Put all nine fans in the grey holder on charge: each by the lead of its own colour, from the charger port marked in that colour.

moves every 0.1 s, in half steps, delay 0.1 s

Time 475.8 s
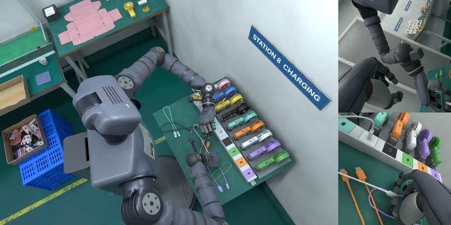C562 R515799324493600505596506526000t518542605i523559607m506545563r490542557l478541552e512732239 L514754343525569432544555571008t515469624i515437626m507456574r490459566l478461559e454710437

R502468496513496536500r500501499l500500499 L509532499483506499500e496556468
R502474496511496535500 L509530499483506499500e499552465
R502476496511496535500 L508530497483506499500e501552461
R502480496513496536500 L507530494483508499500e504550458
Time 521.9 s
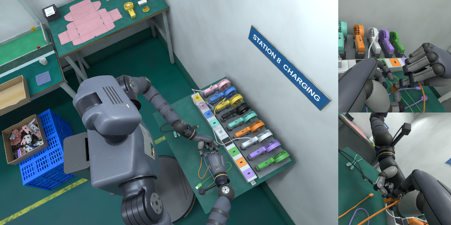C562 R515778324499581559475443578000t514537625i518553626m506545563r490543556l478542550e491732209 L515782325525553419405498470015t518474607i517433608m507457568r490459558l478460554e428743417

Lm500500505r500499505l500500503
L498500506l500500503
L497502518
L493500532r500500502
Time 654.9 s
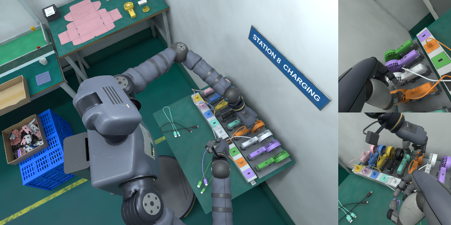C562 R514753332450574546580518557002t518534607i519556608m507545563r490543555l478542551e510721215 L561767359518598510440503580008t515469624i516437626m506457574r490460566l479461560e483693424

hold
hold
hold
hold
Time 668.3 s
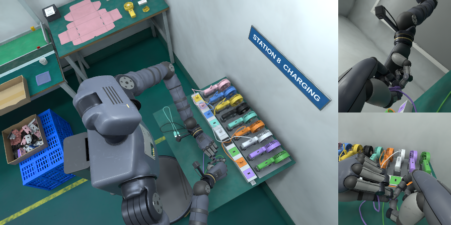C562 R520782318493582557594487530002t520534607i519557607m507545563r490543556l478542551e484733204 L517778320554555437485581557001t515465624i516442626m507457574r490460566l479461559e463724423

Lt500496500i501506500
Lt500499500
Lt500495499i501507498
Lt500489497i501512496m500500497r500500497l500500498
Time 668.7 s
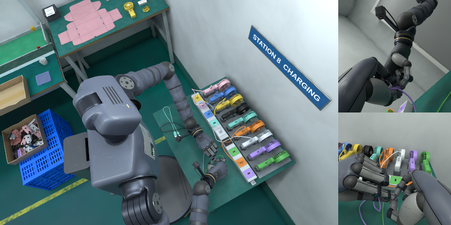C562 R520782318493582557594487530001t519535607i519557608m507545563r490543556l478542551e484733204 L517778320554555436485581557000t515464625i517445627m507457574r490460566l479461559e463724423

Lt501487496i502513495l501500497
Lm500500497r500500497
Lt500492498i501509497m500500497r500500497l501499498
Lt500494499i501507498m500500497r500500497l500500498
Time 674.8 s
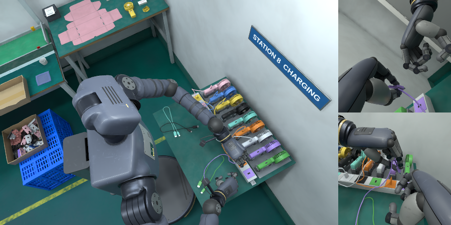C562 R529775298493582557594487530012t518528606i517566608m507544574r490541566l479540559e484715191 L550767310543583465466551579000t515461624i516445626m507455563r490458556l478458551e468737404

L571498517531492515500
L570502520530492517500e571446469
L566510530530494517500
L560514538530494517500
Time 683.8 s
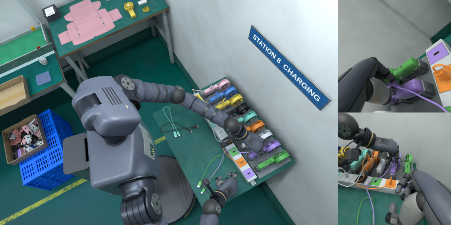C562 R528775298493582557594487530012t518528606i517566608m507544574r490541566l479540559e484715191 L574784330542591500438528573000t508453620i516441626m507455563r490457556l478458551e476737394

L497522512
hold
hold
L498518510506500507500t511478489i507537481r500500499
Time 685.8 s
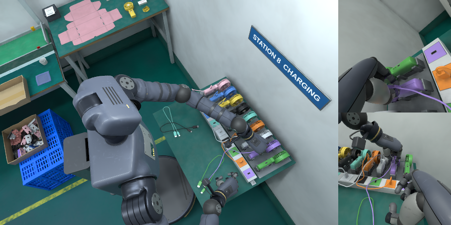C562 R529775298493582557594487530012t518528606i517566608m507544574r490541566l479540559e484715191 L574783330528596509436512576000t511460624i516443626m507455563r490457556l478458551e483732391

L499506502t505494498m500500502l500501501
Lr500500501
L499502502t504497499i501506498m500500502r500501502l501501502
L502500501t503502500i500500499m499499504r500502506l501502503
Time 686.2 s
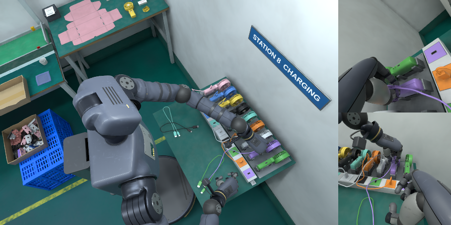C562 R529775298493582557594487530012t518528606i517566608m507544574r490541566l479540559e484715191 L574783330527596509435512575000t512461624i516444626m507455565r490457557l478459552e483732391

L504498502500504504500t503506500i499496499m500501505r500501504l500501504
L502496501500508506500t502506500i499496499m500501504r500503504l500501503
L504492500499512513500t502505500i500496499m500499503r500502503
L504488500497516518500t501502500i500498500m500500502r500501503l501500502
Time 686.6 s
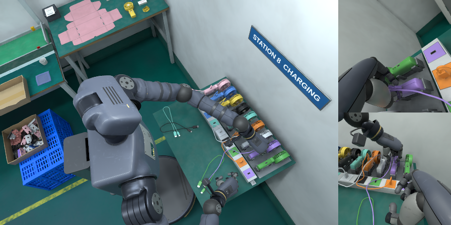C562 R529775298493582557594487530012t518528606i517566608m507544574r490541566l479540559e484715191 L575783330524597508438509578004t515467624i516440625m507456570r490461563l478461556e484730391

L504484500496520520500m500500502
L504486500498522521500t500499500r500499501l500500502
L506486500499520519500m500500502r500499501l500500502
L505486498497518518500
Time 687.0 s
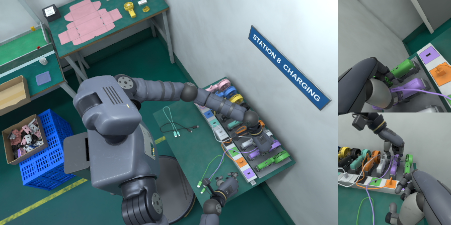C562 R529775298493582557594487530012t518528606i517566608m507544574r490541566l479540559e484715191 L575780330510599503449502586006t515468624i516439625m507456572r490460565l478461559e491724388

L503492499497512512500m500501501
Lm500501501
hold
hold
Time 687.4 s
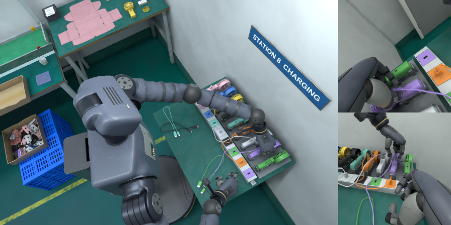C562 R529775298493582557594487530012t518528606i517566608m507544574r490541566l479540559e484715191 L576779330503600501456500590005t515467624i516439625m507456574r490460566l478461560e495720383

L501502503t499496500i500504500
L505504504
Lt500496500i501504500
Lt500496500i500504500
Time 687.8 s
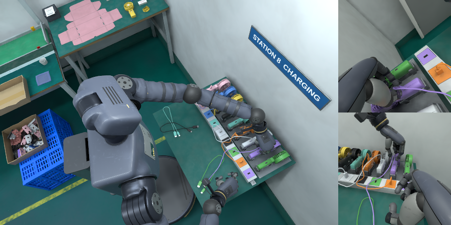C562 R529775298493582557594487530012t518528606i517566608m507544574r490541566l479540559e484715191 L576779330503600502455500590000t515464624i516442625m507457574r490460566l478461560e495720383

Lt500496500i500504500
Lt500496500i500505500
Lt500499499i500503499
Lt501493498i502509497m500500498r500500499l501500499
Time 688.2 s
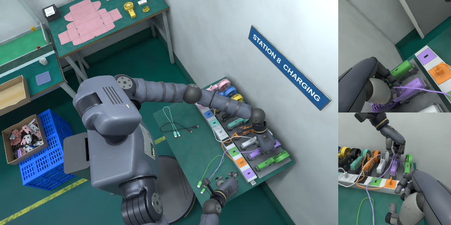C562 R529775298493582557594487530012t518528606i517566608m507544574r490541566l479540559e484715191 L576779330503600501455500590000t515461625i516445626m507457574r490460566l478461560e495720383

Lt501487496i502514495m500500497r500500497l501500497
Lt502485495i503515494m500500497
Lm500500497r500500497l501500497
Lm500500497r500500497
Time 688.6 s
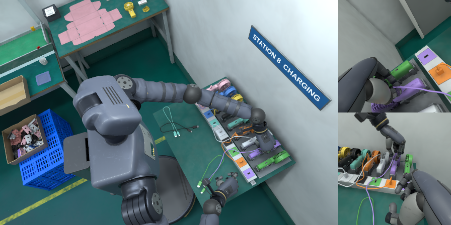C562 R529775298493582557594487530012t518528606i517566608m507544574r490541566l479540559e484715191 L576779330503600501455500589000t515460624i517446626m507456571r490460563l479461557e495720383

Lm500500497r500500497l500500498
Li501514495m500500497r500500497l500500498
Lt501492498i500508498m500500497r500500497l500500498
L499504502t501494498i500507498m500500497r500499498l500499498
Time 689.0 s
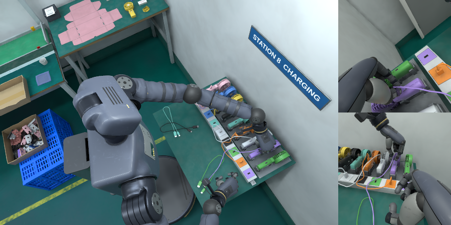C562 R529775298493582557594487530012t518528606i517566608m507544574r490541566l479540559e484715191 L576779330503600501455500589000t515460624i518446626m507456567r490460560l479461554e495720383

L499506502t501492498i500508497m500499498
L498510504t502490497i501510496m500499498r500499499l500499499
L498512504t502488497i502511496r500499499l500499499
L498514504t502487496i502513496
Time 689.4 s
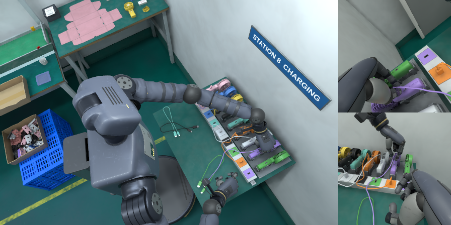C562 R529775298493582557594487530012t518528606i517566608m507544574r490541566l479540559e484715191 L576779330504600501455501589000t514461625i517446626m507455564r490459558l479459552e495720383

L497516503t502486495i502514495m500500499r499499499l500499499
Lt502486495i502516494r499499499
L498516506
Li501514495r500499499
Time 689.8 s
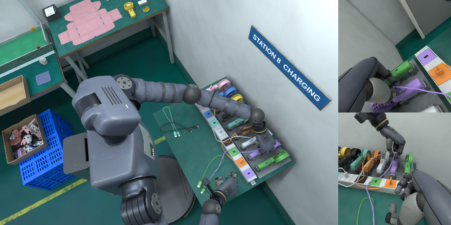C562 R528775298493582557594487530012t518528606i517566608m507544574r490541566l479540559e484715191 L576779330504600501455501589000t514460624i518447626m507455563r490458557l478458551e495720382

Lt501491498i499509497m500500501r500499500l501500501
L497516507502498501500m500500502r500500502l501501502
L497516507505490498500
L496516505508480492500i502510497m500501503r500501502l500501502
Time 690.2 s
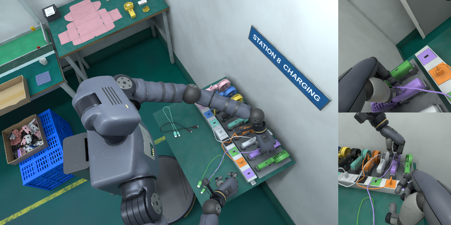C562 R528775298493582557594487530012t518528606i517566608m507544574r490541566l479540559e484715191 L576779330505600501454501589000t513460625i516447626m507455565r490458558l479459553e494720383

L496516505508476490500
L495516502508476490500
hold
L498516504503494499500
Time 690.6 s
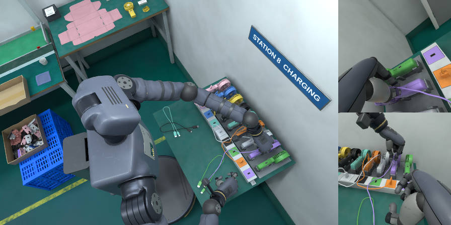C562 R528775298493582557594487530012t518528606i517566608m507544574r490541566l479540559e484715191 L576779330512599507440501580000t513461625i517448626m507456567r490458559l478460554e491723388

L500516504502498501500
hold
hold
L496514505
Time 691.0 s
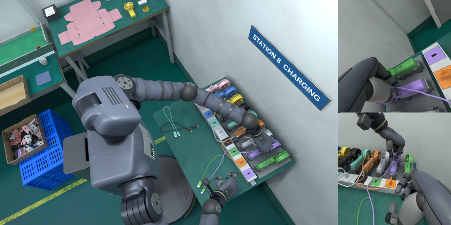C562 R528775298493582557594487530012t518528606i517566608m507544574r490541566l479540559e484715191 L576779330512599508439501579000t513461625i517448626m507456567r490458559l478460554e491723388

L495516502
L495518502
hold
L496522505
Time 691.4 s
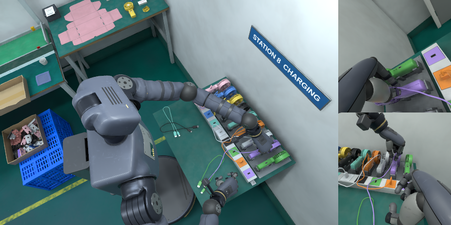C562 R528775298493582557594487530012t518528606i517566608m507544574r490541566l479540559e484715191 L576779330512599508439501579000t513461625i517448626m507456567r490458559l478460554e491723388

L497524507
L497524507
hold
hold
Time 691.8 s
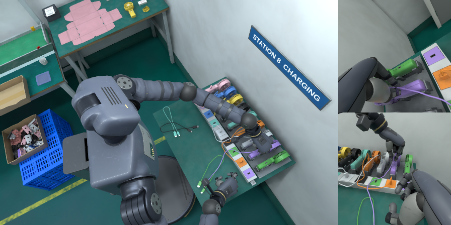C562 R528775298493582557594487530012t518528606i517566608m507544574r490541566l479540559e484715191 L575779330513599508439502579000t513461625i517448626m507456567r490458559l478460554e490724388

L497526507503496503500
L498530506501490503500
L498532506501488503500
L497532507503488503500
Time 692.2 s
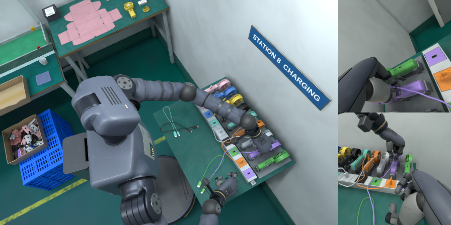C562 R528775298493582557594487530012t518528606i517566608m507544574r490541566l479540559e484715191 L576780329513599508436502577000t512461625i517448626m507456567r490458559l478460554e490724388

hold
hold
hold
hold
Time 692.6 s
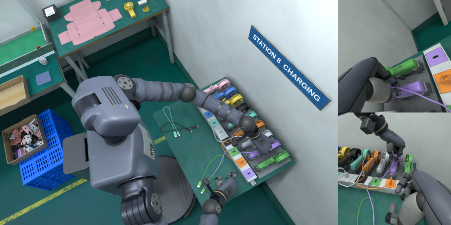C562 R528775298493582557594487530012t518528606i517566608m507544574r490541566l479540559e484715191 L575781329512599509433502574000t512461625i517448626m507456567r490458559l478460554e490725388

R494508500499508502500t500499500 L498512506m500500501r500500501
R486516498497516503500 L499502502t503494497i500504498m500500502r500500502l501500502
R479518498494520504500 L500500500t503502499i499495500m500500505l501502503
R477514497494522504500 Lt503508499i498489500m500500506r500500502l501501503
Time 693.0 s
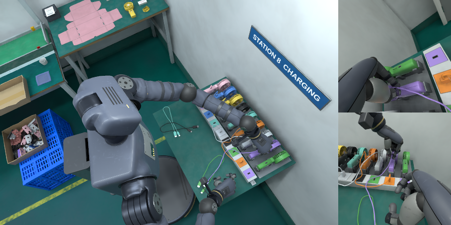C562 R526777298497583556597489523013t518527606i517566608m507544574r490541566l479540559e482717191 L575780329511599509433500574000t512462625i517448626m507457569r490459561l479460555e490725388

R476510496496522505500 Lt503508499i498486500r500500502l500501503
R477510497496522505500e483522510 L499500502t501507500i498489498r500500502
R479512498494522504500 L500492500t500503500i499496499r500500502l500500502
R480512496494522504500 L502486501r500500502
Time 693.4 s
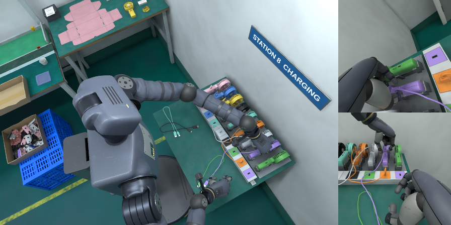C562 R522779297503585553600492506013t518527606i517566608m507544574r490541566l479540559e477722192 L575780329511599510433500574009t515470624i515436625m507456574r490459564l479461559e490725388

R480510496494524504500 L502478501i500501500
R479508498494524504500 L497468501r500501501e506484516
R481508499494522504500 L483444504t500499500
R483508499494522504500 L470424509498502499500r500501501
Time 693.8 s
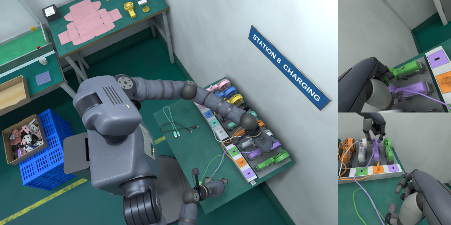C562 R518782296509587549599496489013t518527606i517566608m507544574r490541566l479540559e472729196 L575774330511599510433500574009t515470624i515436625m507456574r490459565l479461559e491723390

R481508499494522504500 L460434513492510494500
R481508499496522505500 L456454516485520489500
R483510499496522505500 L456472518480526485500
R483510499494522504500e483528530 L456484516479526483500
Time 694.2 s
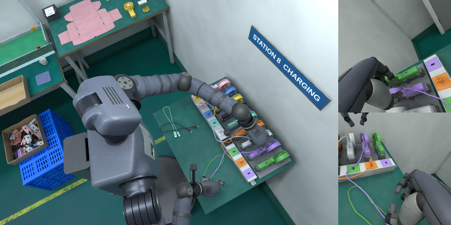C562 R514783295514589544596498472013t518527606i517566608m507544574r490541566l479540559e468736201 L566761332518598501441510580008t515469624i515436625m507456574r490460566l479461560e486721402

R484510498494524504500 L459492515479526483500
R484510498494524504500 L460494513481528483500
R484512498494522504500 L460496513481528483500
R484512498494522504500 L460500513478526484500
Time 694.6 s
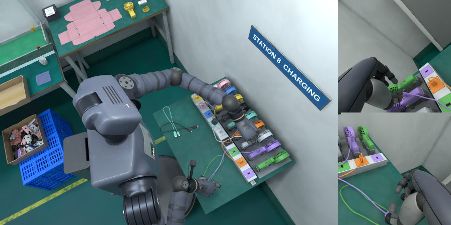C562 R510786294519591537590500456013t518527606i517566608m507544574r490541566l479540559e463742207 L557759334529594481461529587008t515469624i515436625m507456574r490460566l479461560e475725413

R483512499494522504500 L460502513478526484500
R485512500494522504500 L460502513479528483500
R486514498496522505500 L460502513481528483500
R486516498496522505500e484520532 L460504513481526483500
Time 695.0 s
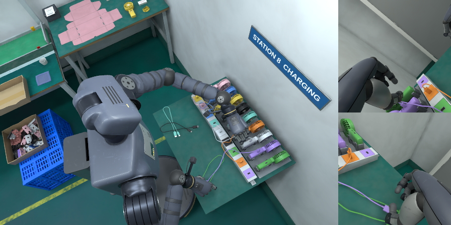C562 R507788294521593530581500441013t518527606i517566608m507544574r490541566l479540559e458748215 L549759337534585461484547587008t515469624i515436625m507456574r490460566l479461560e464729417

R486520498494524504500e486520533 L460504513479528483500
R487524499494522504500 L459504515479528483500
R490530498497514503500 L459504515479528483500
R493534497497508501500 L457506515481528483500
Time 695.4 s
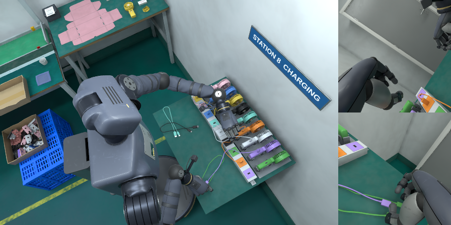C562 R504793293523595523570500429013t518527606i517566608m507544574r490541566l479540559e454752222 L539759339535573441508560579008t515469624i515436625m507456574r490460566l479461560e456736416

R494522498 L456504512481526483500
L455502514481526483500
R500500500 L453502515481528483500
L450500516481528483500
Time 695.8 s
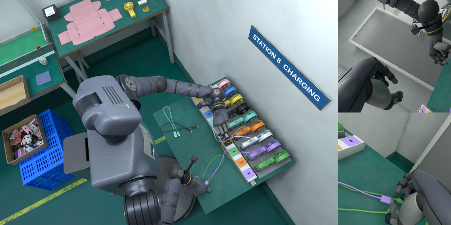C562 R503797292523595521569500427013t518527606i517566608m507544574r490541566l479540559e452753223 L529759342530559425531569566008t515469624i515436625m507456574r490460566l479461560e451740414

L447494517481526483500
L450492516482524486500
L469494511490514492500
L490498502
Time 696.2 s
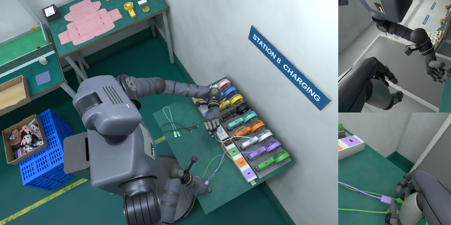C562 R503797293523595521569500427013t518527606i517566608m507544574r490541566l479540559e452753223 L518757345521544413550571549008t515469624i515436625m507456574r490460566l479461560e448742413

Le504494506
hold
hold
R507508505487496505500
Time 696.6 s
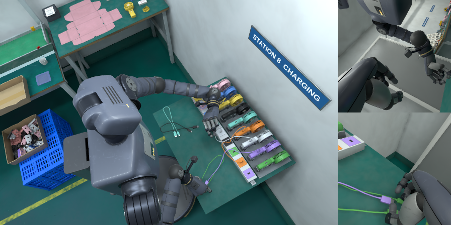C562 R503797293523595521569500427013t518527606i517566608m507544574r490541566l479540559e452753223 L518757345521544413551571548008t515469624i515436625m507456574r490460566l479461560e448741414

R511514509476492511500
R512516512470490514500e517518546
R512516512471490512500e505518550
R512516512472490510500e496516550
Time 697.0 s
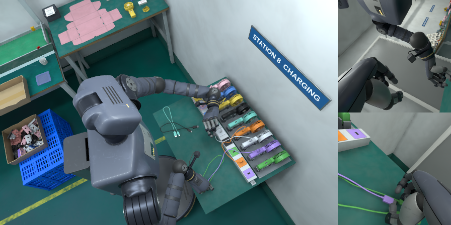C562 R505800294515599505573493432013t518527606i517566608m507544574r490541566l479540559e455755230 L518757345521545413551571549008t515469624i515436625m507456574r490460566l479461560e448741414

R513520510476492510500e491512548
R511524509487496505500e483508536
R508526506e476506522
R499518497e478502506
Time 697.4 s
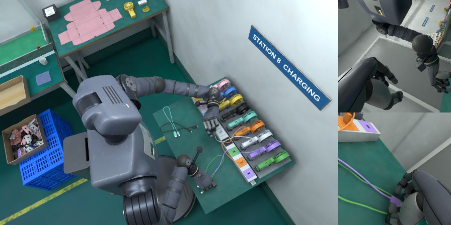C562 R508805296509599492577488437013t518527606i517566608m507544574r490541566l479540559e453758240 L518757345521545413551571549008t515469624i515436625m507456574r490460566l479461560e448741414

R491506490
R488502486
R488502486t499500501
R493502491
